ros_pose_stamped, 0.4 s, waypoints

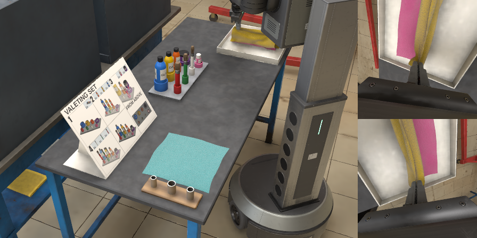R 458 -99 113, 24 -21 -95, 70 -64 32, 2. L 591 44 112, 23 -22 -95, -70 64 -32, 2. Base. Camera -1348 1055 1110, 75 -26 -60, -32 -95 0
right_pose: {position: {x: 0.4584, y: -0.0990, z: 0.1126}, orientation: {x: 0.903, y: 0.399, z: 0.067, w: 0.146}}
right_gripper: {position: 0.0023}
left_pose: {position: {x: 0.5911, y: 0.0445, z: 0.1118}, orientation: {x: -0.397, y: 0.904, z: -0.149, w: 0.063}}
left_gripper: {position: 0.0024}
base: {forward: 0.0000, left: 0.0000, turn_left: 0.000}

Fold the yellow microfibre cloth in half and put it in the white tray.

right_pose: {position: {x: 0.4369, y: -0.0790, z: 0.0833}, orientation: {x: 0.900, y: 0.398, z: 0.071, w: 0.161}}
right_gripper: {position: 0.0000}
left_pose: {position: {x: 0.5700, y: 0.0651, z: 0.0826}, orientation: {x: -0.396, y: 0.901, z: -0.162, w: 0.072}}
left_gripper: {position: 0.0000}
